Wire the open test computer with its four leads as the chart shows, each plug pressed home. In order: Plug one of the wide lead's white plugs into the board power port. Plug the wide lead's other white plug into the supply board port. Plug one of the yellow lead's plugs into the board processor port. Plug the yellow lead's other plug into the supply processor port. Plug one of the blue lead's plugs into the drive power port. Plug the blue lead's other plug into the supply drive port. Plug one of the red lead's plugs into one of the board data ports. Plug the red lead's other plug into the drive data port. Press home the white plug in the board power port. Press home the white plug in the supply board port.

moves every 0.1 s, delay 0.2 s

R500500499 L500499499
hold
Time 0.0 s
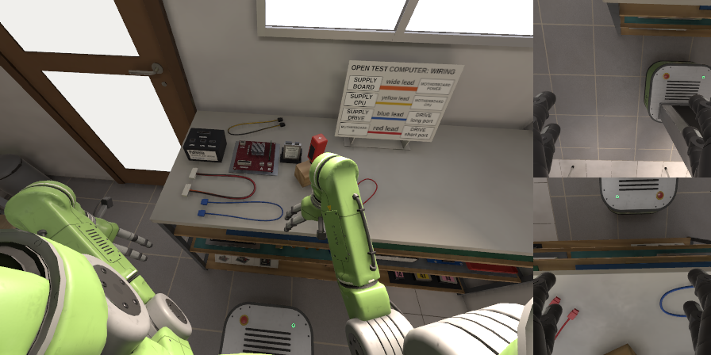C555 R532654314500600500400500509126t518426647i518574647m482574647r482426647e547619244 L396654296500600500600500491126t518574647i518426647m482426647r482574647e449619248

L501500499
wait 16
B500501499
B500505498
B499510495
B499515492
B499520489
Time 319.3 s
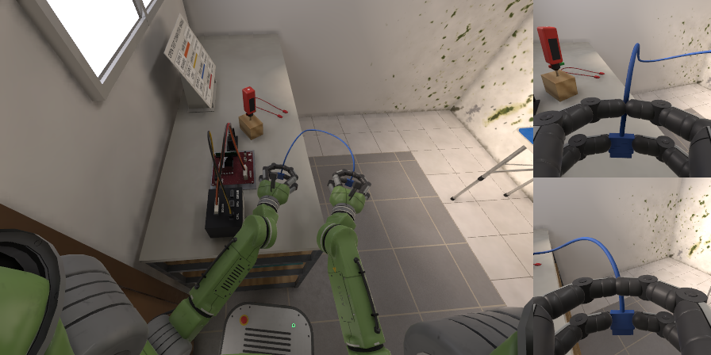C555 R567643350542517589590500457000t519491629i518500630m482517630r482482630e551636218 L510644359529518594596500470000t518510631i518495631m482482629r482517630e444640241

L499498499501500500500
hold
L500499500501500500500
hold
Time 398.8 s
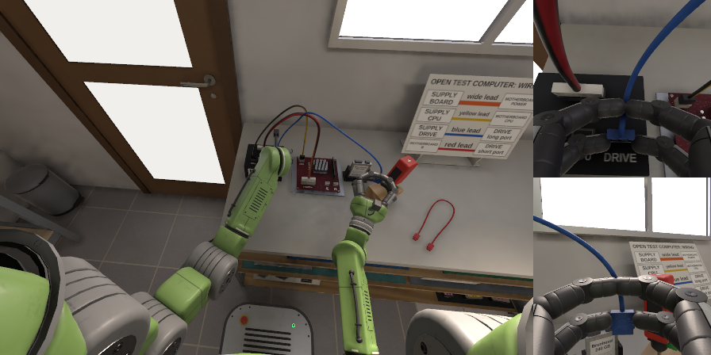C555 R583633344547474584587500451000t519491629i518500630m482517630r482482630e546643214 L507659388506569572600500491000t518509630i518495632m482482630r482517629e467632278

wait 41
L500504500
L500506501
L500507501
L500508501
L500510502
L501512502
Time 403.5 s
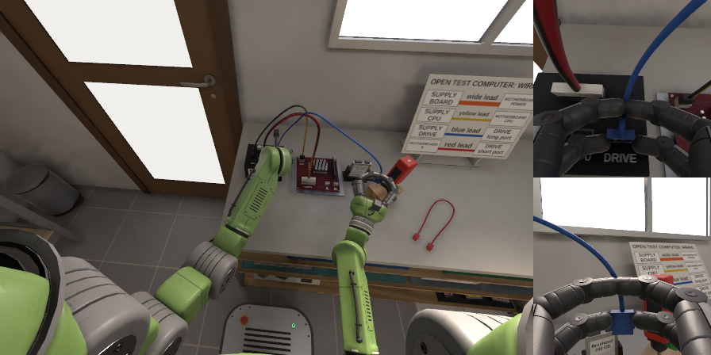C555 R583633344547474584587500451000t519491629i518500630m482517630r482482630e546643215 L507659389507569572600500491000t518509630i518495632m482482630r482517629e467632278

L501513502
R500501502 L500515502
hold
Lm500529481
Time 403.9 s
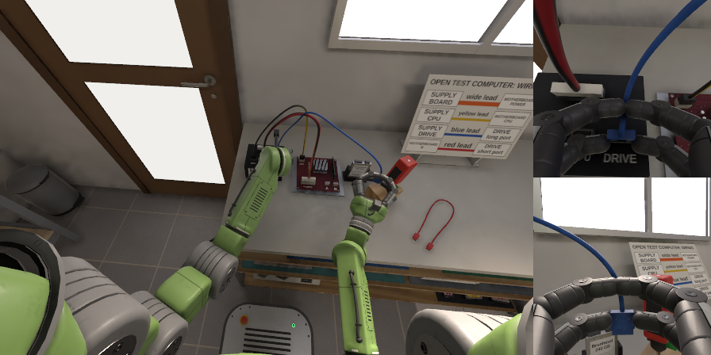C555 R583633344547474584587500451000t519491629i518500630m482517630r482482630e546643215 L508660390507569572600500491000t518509630i518495632m482481629r482517629e467632279

hold
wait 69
L500509501
L500504500500500500500t500485488i500524477m500526485r500476485
L500501499t500498495i500506490m500513494r500489494
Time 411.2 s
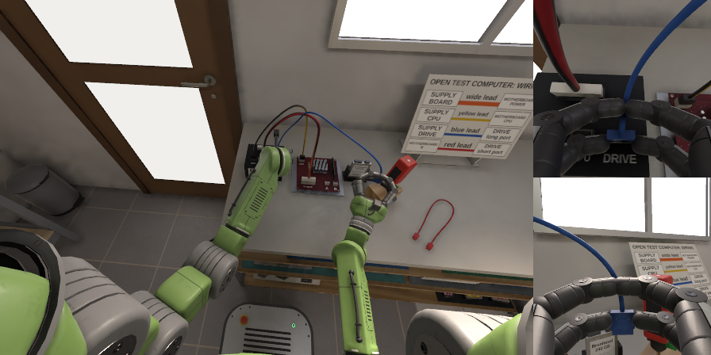C555 R583633344547474584587500451000t519491629i518500630m482517630r482482630e546643215 L508660390507569572600500491000t518509630i518495632m482481629r482517629e467632279

L500499499t500511499i500487497m500499500r500503500
Lt500514501i500481499m500495501r500507501
L501499499502500500500t500515503i500479502m500494502r500508502
L500498499505500499500t500506502i500489502m500494502
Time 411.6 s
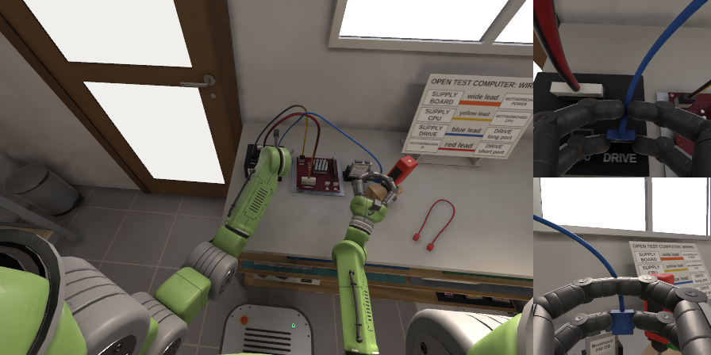C555 R583633343547474584587500451000t519491629i518500630m482517630r482482630e546643214 L507659388506569572600500491009t518515629i518490628m482481629r482518629e466632277

L499497499508500499500t500501500i500497500r500502500
L499496499512500499500i500501500m500499500
L499496499515500499500m500501500r500499500
L499498499516501499500
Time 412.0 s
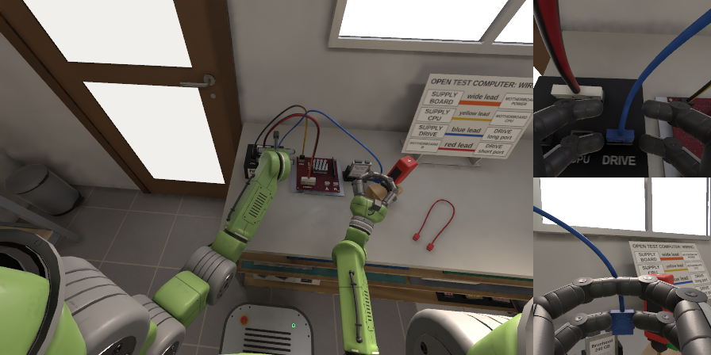C555 R583633343547474584587500451000t519491629i518500630m482517630r482482630e546643214 L507658388507563577600500491033t518524631i518475631m482475631r482524631e465633275

L500497499516501499500
L500497499512500499500
L499498499508500499500
L499499500505500500500
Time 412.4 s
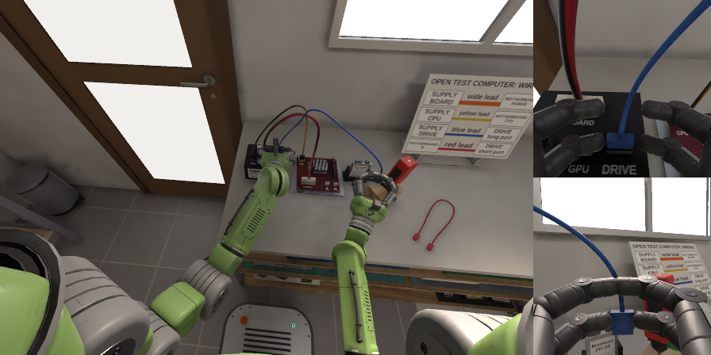C555 R583633343547474584587500451000t519491629i518500630m482517630r482482630e546643214 L508657389508546589600500491031t518524630i518476630m482476631r482524631e463638269

hold
hold
hold
hold
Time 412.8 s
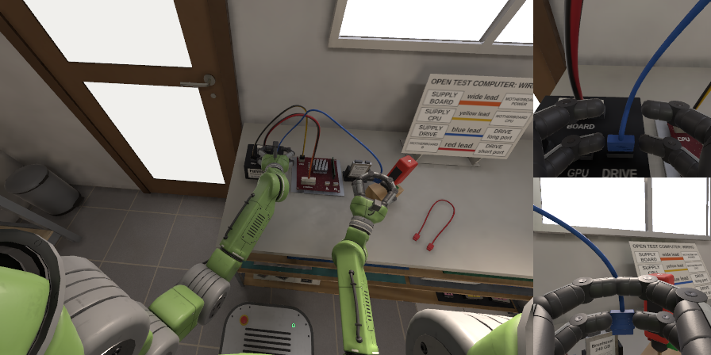C555 R583633343547474584587500451000t519491629i518500630m482517630r482482630e546643214 L507656389508541591600500491031t518524630i518476630m482476631r482523631e462639267

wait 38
Lm500501500
L499498499t500496500i500505500m500505500r500495500
Lm500505500
L499498499t500496500i500505500m500505500r500495500
Lt500497500i500505500m500506500r500495500
Li500505500m500500499r500500499
Lt500497500i500505500r500500499
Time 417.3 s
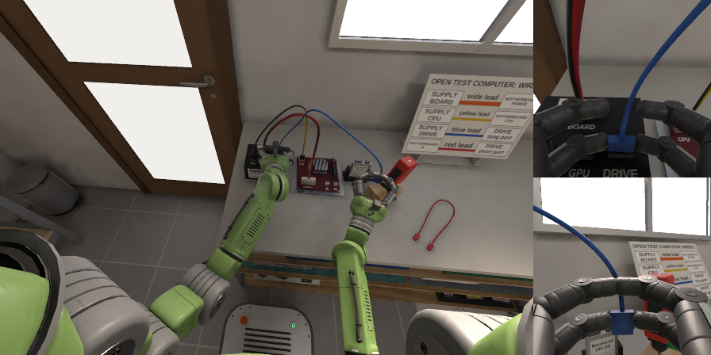C555 R583633343547474584587500451000t519491629i518500630m482517630r482482630e546643214 L507656389508541591600500491022t518520630i518482630m482481631r482519631e462639267

Lt500497500i500505500
Lt500496500i500505500
Lt500496500i500505500
Li500505500
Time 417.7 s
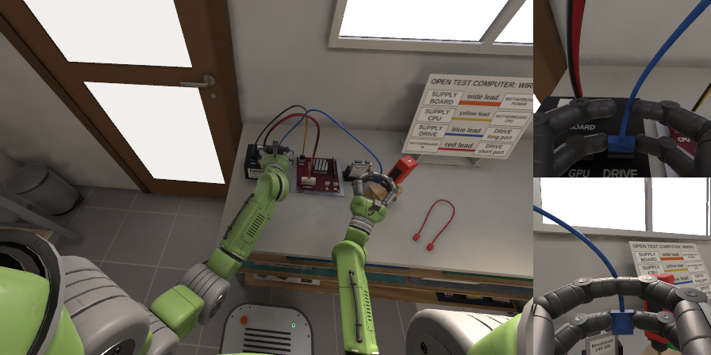C555 R583633343547474584587500451000t519491629i518500630m482517630r482482630e546643214 L507656389508541591600500491012t518516631i518488631m482480631r482520631e462639267

Lt500497500i500505500
Lt500497500i500505500
Lt500497500
Lt500497500
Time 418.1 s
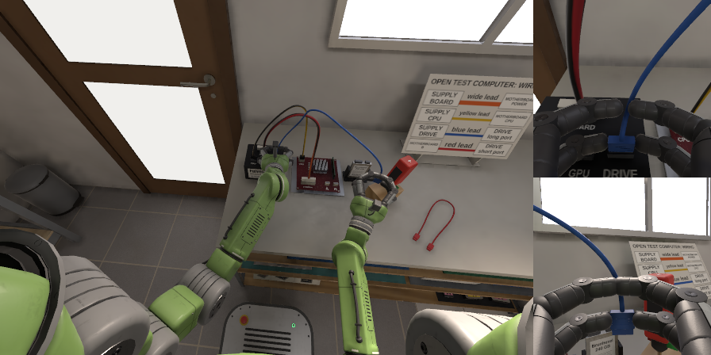C555 R583633343547474584587500451000t519491629i518500630m482517630r482482630e546643214 L507656389508541591600500491002t518512631i518493631m482480631r482520631e462639267

Lt500497500
Lt500497500
Lt500497500
Lt500496499
Lt500501499
Lt500496496i500510494m500509496r500491496
Lt500489491i500520485m500520489r500480489
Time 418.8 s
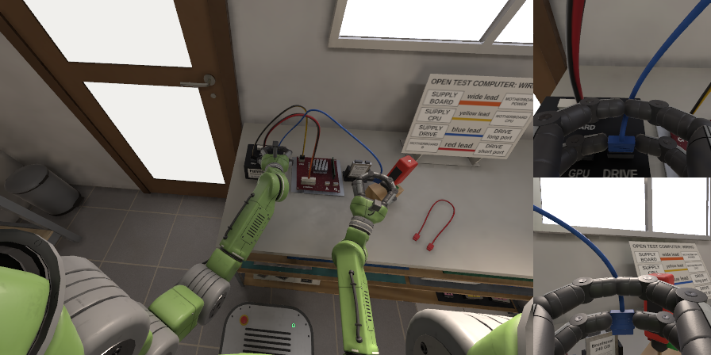C555 R583633343547474584587500451000t519491629i518500630m482517630r482482630e546643214 L507656389508541591600500491000t518507631i518494631m482480631r482520631e462639267

Lt500482486i500527476m500528481r500472481
Lt500481486i500527476m500528481r500472481
hold
Lm500527482
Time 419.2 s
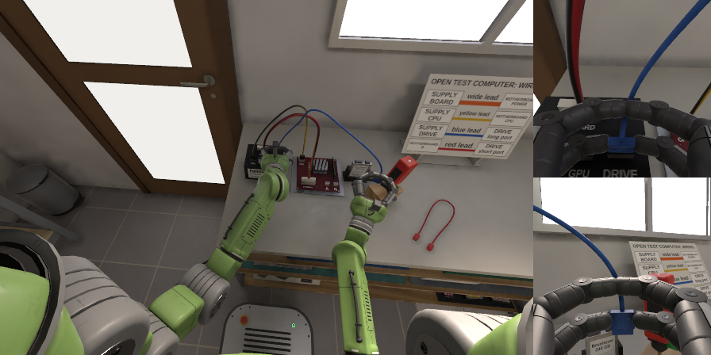C555 R583633343547474584587500451000t519491629i518500630m482517630r482482630e546643214 L507656389508541591600500491000t518507629i518497630m482483629r482517629e462639267

hold
hold
Lt501482486
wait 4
L499500499
L499502499
L499503499
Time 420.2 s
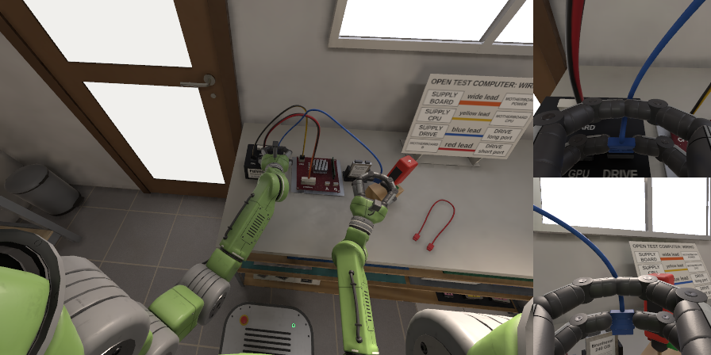C555 R583633343547474584587500451000t519491629i518500630m482517630r482482630e546643214 L507656389508541591600500491000t519506630i518497630m482483629r482517629e462639267

L499505499
L499508500
L499510500
L499512499
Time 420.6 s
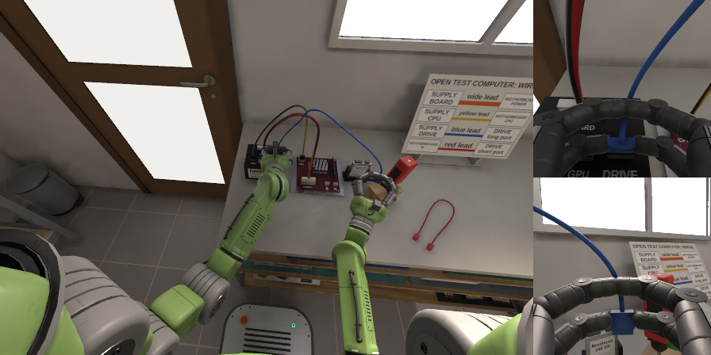C555 R583633344547474584587500451000t519491629i518500630m482517630r482482630e546643214 L507656390508540591600500491000t519506630i518497630m482483629r482517629e462639267

L499514499r500473483
L499513500
L499514499499500500500
L499514499
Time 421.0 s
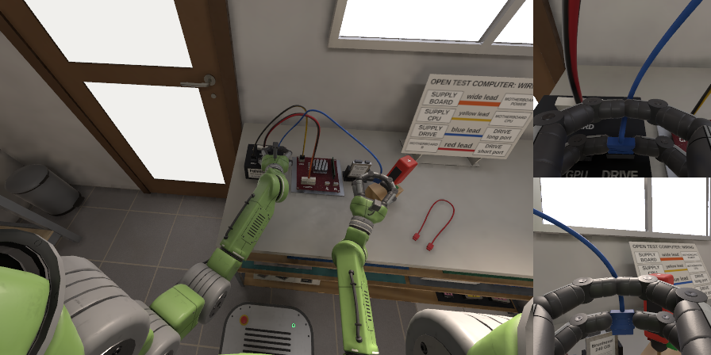C555 R583633344547474584587500451000t519491629i518500630m482517630r482482630e546643215 L508658390509540591600500491000t519506630i518497630m482483628r482516628e462639268

hold
hold
hold
hold
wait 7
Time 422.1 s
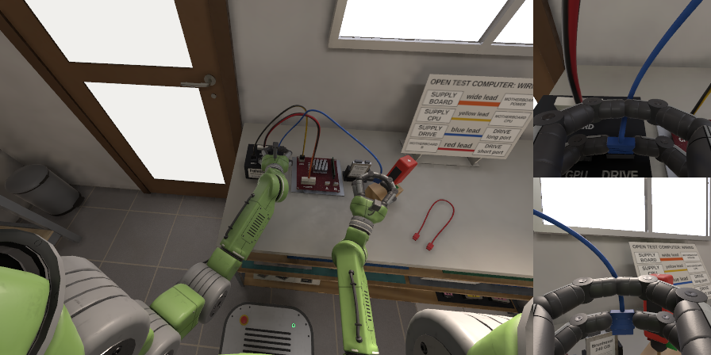C555 R583633344547474584587500451000t519491629i518500630m482517630r482482630e546643215 L508658391509540591600500490000t519506630i518497630m482482628r482516628e462639268

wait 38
L500506499t499483487i500526477m500527484r500474484
L500500499t500490492i500517486m500520490r500481490
L501500499t500505499i500496497m500505498r500496498
L501500499t500517501i500480501m500494501r500507502
Lt500517502i500478502m500493502r500509502
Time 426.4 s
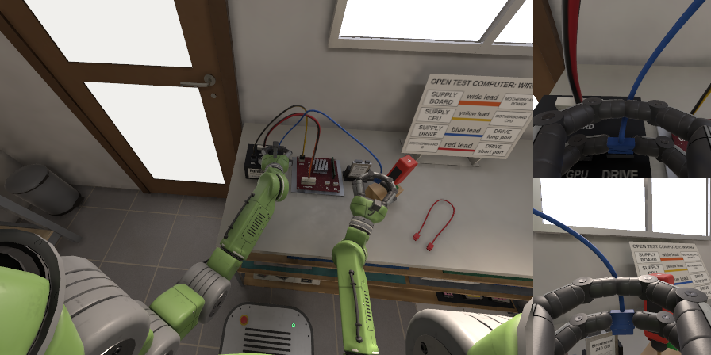C555 R583633344547474584587500451000t519491629i518500630m482517630r482482630e546643214 L508657390509541591600500490000t519507629i518497629m482482629r482517628e462639268

L500500498m500493502r500510503
L499498494m500496501r500505501
L498496487m500499500r500501500
L498495475
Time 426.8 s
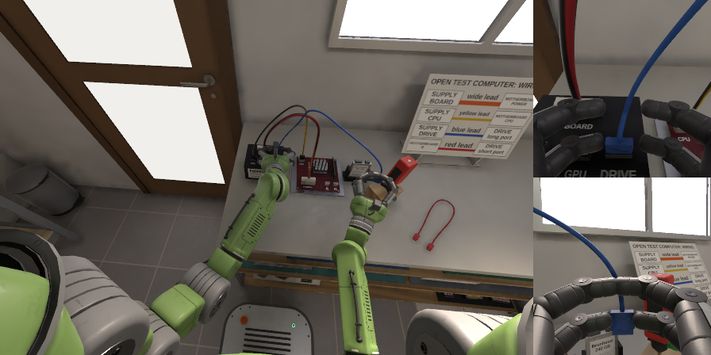C555 R583633343547474584587500451000t519491629i518500630m482517630r482482630e546643214 L508657389509541591600500491032t519524631i518476631m482475631r482525631e462639267

L499494465502500499500
L504497458505500499500m500501500
L512499456508500499500
L521503459509500499500
